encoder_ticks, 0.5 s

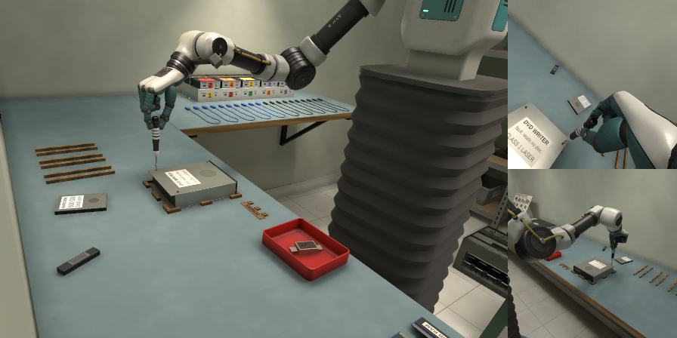R joints 16 31 89 38 -59 -6, 551 -401 959, 16 6 -98, 98 9 17, 2, tips 22 38 124, 18 64 126, 6 45 63, -10 43 56, -21 38 54. Torso joints 456. Base. Camera 968 363 1226, -65 -65 -40, -73 67 9
2233,2403,3060,2479,1375,1979,2,22,38,124,18,64,126,6,45,63,-10,43,56,-21,38,54,456,0,0,2048

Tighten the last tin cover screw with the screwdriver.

2213,2325,3087,2227,1365,2214,0,22,58,115,20,40,117,7,44,63,-10,43,55,-20,39,54,456,0,0,2048
